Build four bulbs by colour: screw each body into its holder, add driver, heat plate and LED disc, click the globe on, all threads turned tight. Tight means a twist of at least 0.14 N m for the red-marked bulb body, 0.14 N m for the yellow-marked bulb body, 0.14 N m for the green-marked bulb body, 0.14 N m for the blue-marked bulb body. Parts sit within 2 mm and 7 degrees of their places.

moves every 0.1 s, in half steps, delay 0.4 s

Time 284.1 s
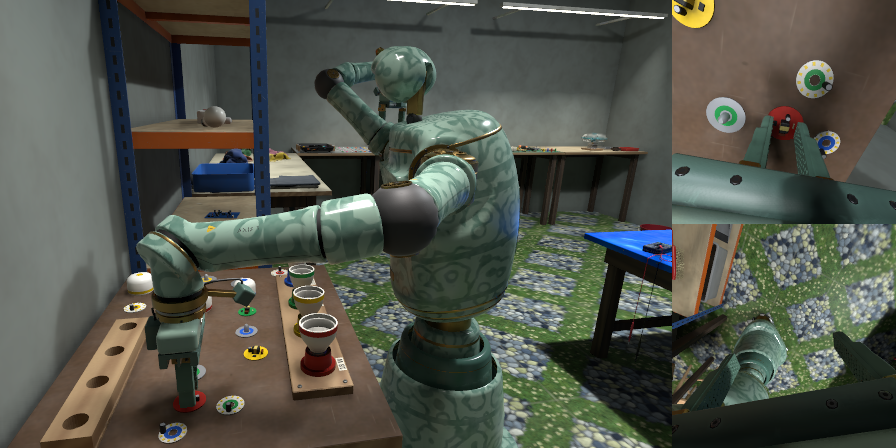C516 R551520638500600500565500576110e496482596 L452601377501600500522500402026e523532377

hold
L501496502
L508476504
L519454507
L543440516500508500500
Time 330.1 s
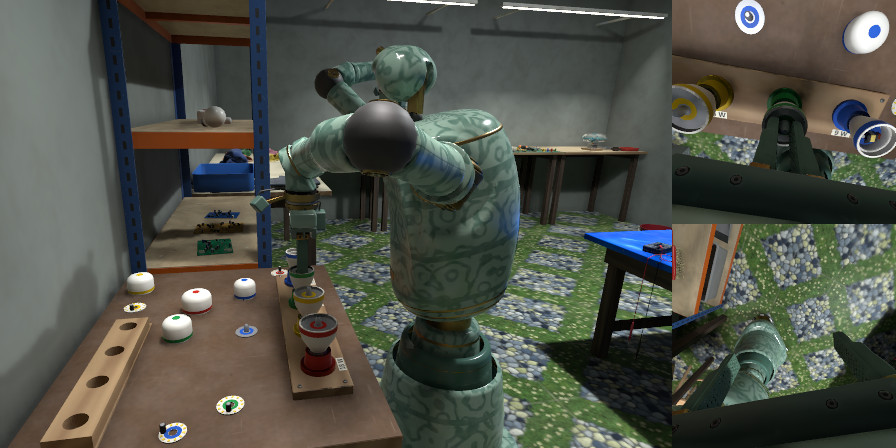C516 R551520639500600500565500576110e496482596 L486578448501600499486501599014e517507384

L437522441
L436534439
L444546445
L451556455
L465556467
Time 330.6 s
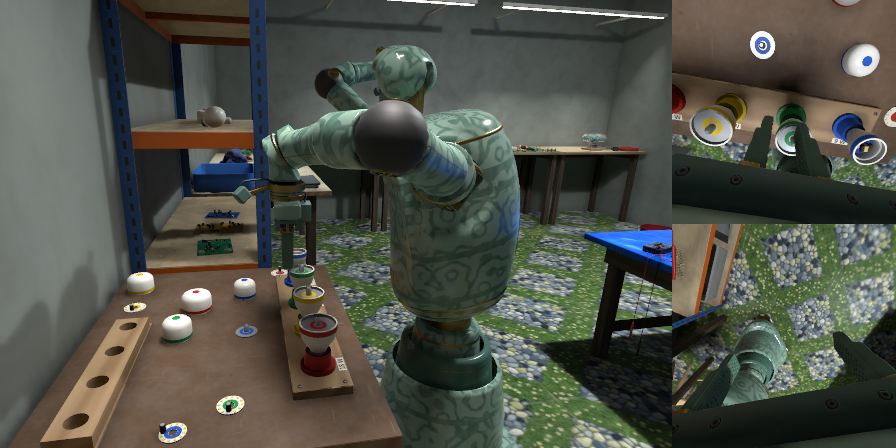C516 R551520639500600500565500576110e496482596 L474576437501600500486500599026e519510381

L478548480
L489532491
L497514497
hold
hold
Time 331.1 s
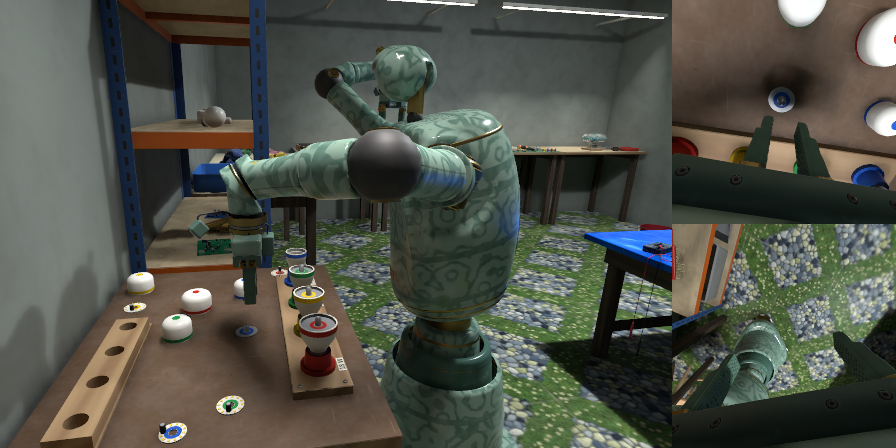C516 R551520638500600500565500576110e496482596 L463590426501600500486501599026e517518381

L500512500
L500526500
L500534500
L500532500
L501526502
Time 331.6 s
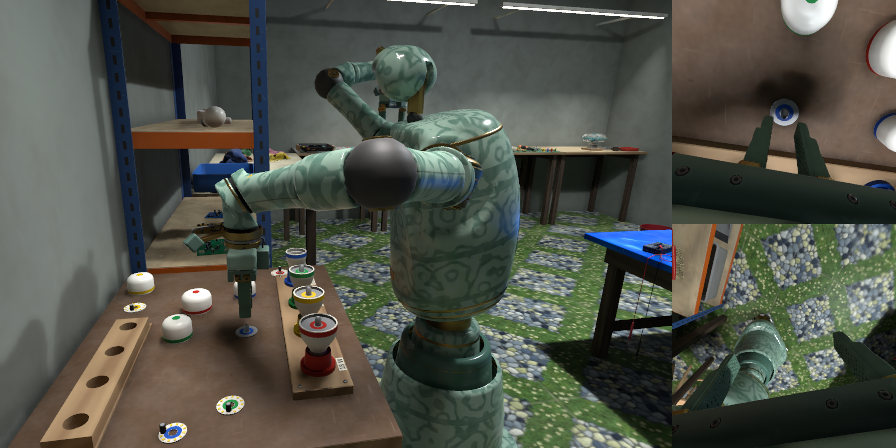C516 R551520639500600500565500576110e496482596 L462593425501600499486501599026e516519381

L501518502
hold
L502502499
hold
L500500500500500500474
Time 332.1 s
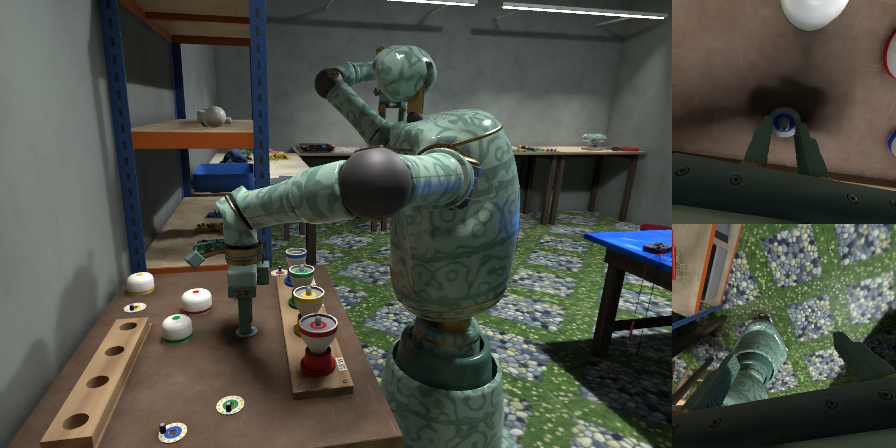C516 R551520639500600500565500576110e496482596 L462601426501600500486501599026e515523382

hold
hold
hold
L504488505
L506470510
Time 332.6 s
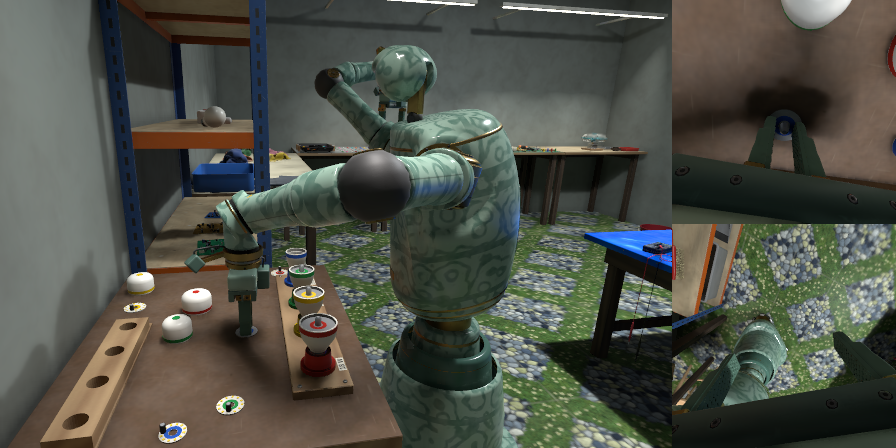C516 R551520639500600500565500576110e496482596 L462602425501600499486501599008e514523382

L509454524500508500500
L516442544500522500500
L523440562500532500500
L529442572499536498500e478460521
L530446579500538497500e472460529
